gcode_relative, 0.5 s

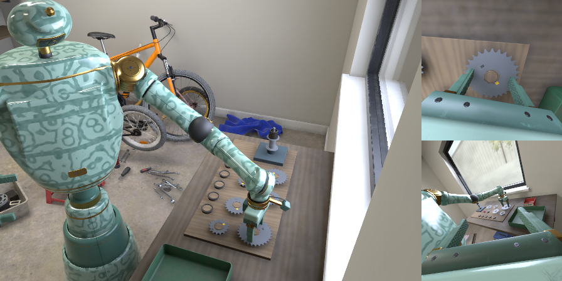R 401 -153 352, 7 99 -7, 98 -9 -19, 110. L 515 491 42, 0 1 -100, 59 -81 -1, 76. Base. Camera 1153 25 919, -75 36 -56, 43 90 0

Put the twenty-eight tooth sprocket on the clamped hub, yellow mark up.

T2 G91 G1 X0.3 Y-0.1 Z-1.3 A-0.3 B-0.2 C43.2 S76.0
